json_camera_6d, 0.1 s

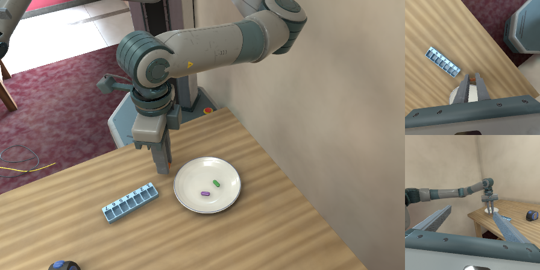R -434 -197 658, 99 10 -5, -11 91 -41, 128. L -81 60 682, 2 68 73, 14 -73 67, 18. Camera 575, -4 -68 -74
{"right": {"position": [-0.434, -0.197, 0.658], "rotation": [0.000, -0.410, -0.912, -0.114, 0.906, -0.408], "gripper": 0.128}, "left": {"position": [-0.081, 0.060, 0.682], "rotation": [-0.990, -0.083, 0.111, 0.136, -0.727, 0.674], "gripper": 0.018}}

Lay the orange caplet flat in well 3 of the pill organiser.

{"right": {"position": [-0.434, -0.197, 0.658], "rotation": [0.000, -0.412, -0.911, -0.114, 0.906, -0.409], "gripper": 0.128}, "left": {"position": [-0.093, 0.057, 0.660], "rotation": [-0.999, -0.025, -0.035, -0.006, -0.719, 0.695], "gripper": 0.015}}
